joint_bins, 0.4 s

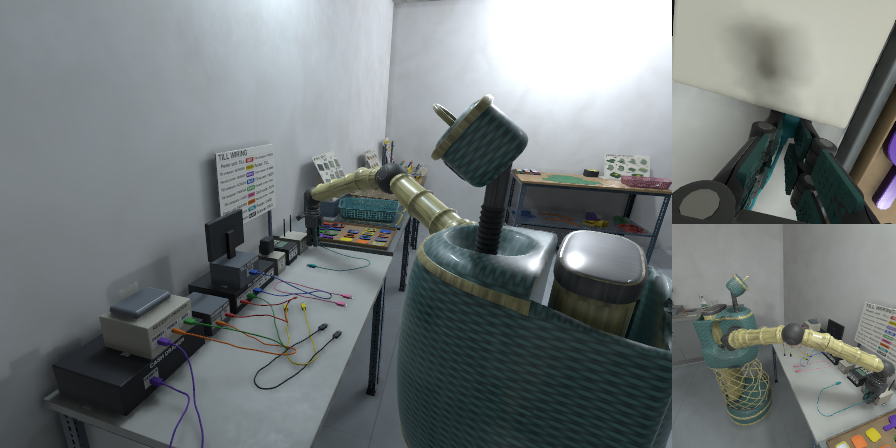R joints 115 26 15 50 -28 -68 -26, 959 -517 849, -1 -1 -100, 34 -94 1, 14. Torso joints 520. Base. Camera -107 699 1474, 58 -76 -31, -79 -61 2

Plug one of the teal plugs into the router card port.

126 127 129 124 129 126 128 0 128 128 128 128
